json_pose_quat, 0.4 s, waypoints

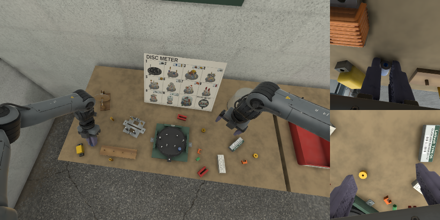R 480 -270 138, 0 0 -100, -56 -83 0, 94. L 337 425 17, -50 4 -86, -8 -100 0, 17. Base. Head 7 66. Camera 219 7 835, 40 5 -91, 12 -99 0
{"right": {"position": [0.480, -0.270, 0.138], "rotation": [0.001, -0.956, 0.294, -0.001], "gripper": 0.094}, "left": {"position": [0.337, 0.425, 0.017], "rotation": [0.010, -0.965, 0.038, 0.260], "gripper": 0.017}, "base": [0.000, 0.000, 0.000], "head": [0.123, 1.152]}

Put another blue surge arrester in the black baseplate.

{"left": {"position": [0.337, 0.425, 0.021], "rotation": [0.012, -0.966, 0.042, 0.256], "gripper": 0.010}}
